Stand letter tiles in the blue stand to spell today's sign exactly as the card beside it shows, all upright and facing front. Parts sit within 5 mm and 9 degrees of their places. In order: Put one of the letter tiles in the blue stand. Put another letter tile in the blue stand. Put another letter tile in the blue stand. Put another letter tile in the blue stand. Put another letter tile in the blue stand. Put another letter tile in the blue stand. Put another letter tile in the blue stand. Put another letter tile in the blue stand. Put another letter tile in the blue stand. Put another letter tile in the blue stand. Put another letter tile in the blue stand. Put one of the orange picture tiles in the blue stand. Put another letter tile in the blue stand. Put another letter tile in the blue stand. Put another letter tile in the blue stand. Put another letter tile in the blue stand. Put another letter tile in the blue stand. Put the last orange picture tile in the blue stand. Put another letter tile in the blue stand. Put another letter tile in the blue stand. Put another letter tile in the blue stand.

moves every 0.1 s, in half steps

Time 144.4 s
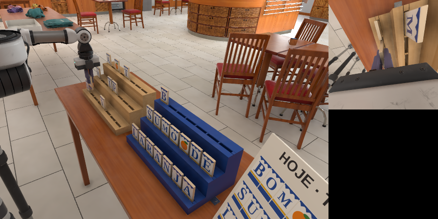C532 R409618511500600500583500555007e333556461

R517388488e510450502
R537404471
R559422452
R576440440
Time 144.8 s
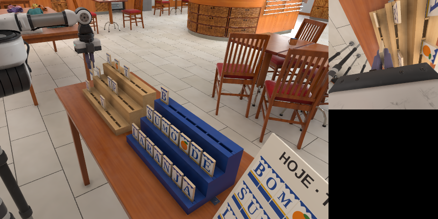C532 R416598505500600500583500555007e336546462

R582452434
R586460431
R587464429
R587466429
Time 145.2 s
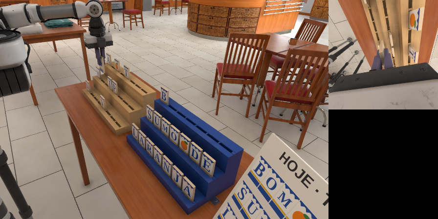C532 R433589491500600500583500555007e346540467

R587468429
R587466429
R587468429
R587466429
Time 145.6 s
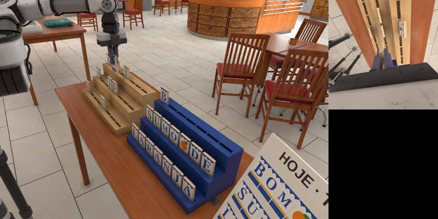C532 R450583477500600500583500555007e360533472

R589466430
R589466430
R587468429
R587468429e597486509
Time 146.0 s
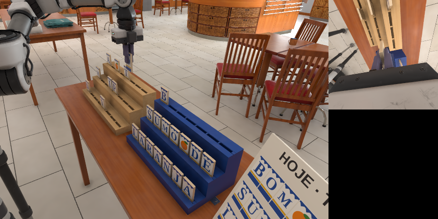C532 R468576462500600500583500555007e378527474

R587466429e604500508
R587468429e606496499
R586468431
R587468429
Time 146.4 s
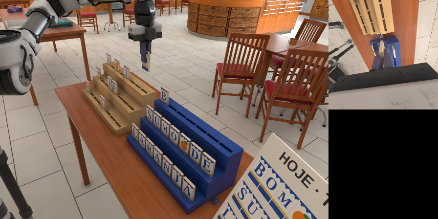C532 R485569448500600500583500555007e400525474

R587470429
R588482428e607508476
R584498430e605522477
R567538445
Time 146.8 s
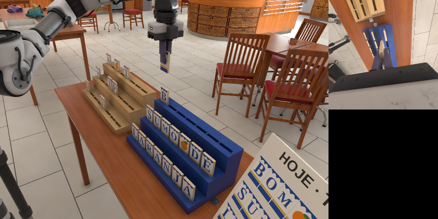C532 R503566433500600500583500555007e421525469

R544576465
R521600483
R507604494
R500586500
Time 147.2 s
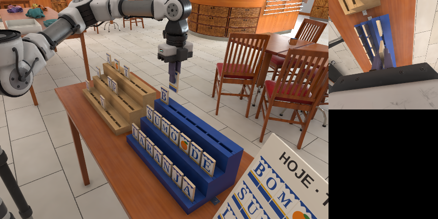C532 R509583428500600500583500555007e428532469

R499562502
R500530500
hold
R500500500
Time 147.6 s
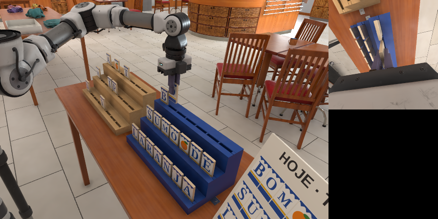C532 R509592428500600500583500555007e428536470

hold
hold
R499526502
R499550502500498500500
R499554502
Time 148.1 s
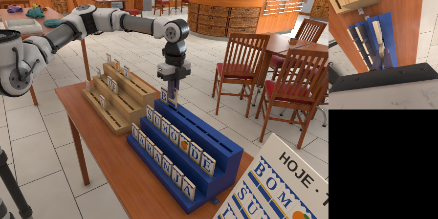C532 R509598429500600500583500556007e428538471

R500538500
R500524500
R500518500
hold
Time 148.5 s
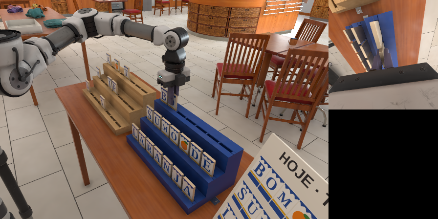C532 R509603429500600500583500556007e428541472

hold
hold
R500502500500500500519
hold
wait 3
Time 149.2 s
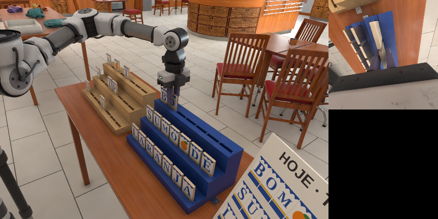C532 R509603429500600500583500556023e428541472

hold
R500484500
R500460500
R496430505
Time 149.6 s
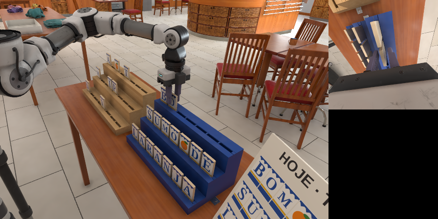C532 R509600429500600500583500556026e428540471

R487410514
R470412533
R448438558
R429468575
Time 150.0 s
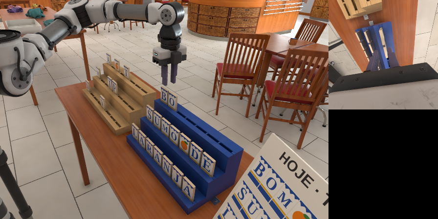C532 R503584435500600500583500556026e420533472

R422488585
R419500586
R422506585
R420508585502502501500
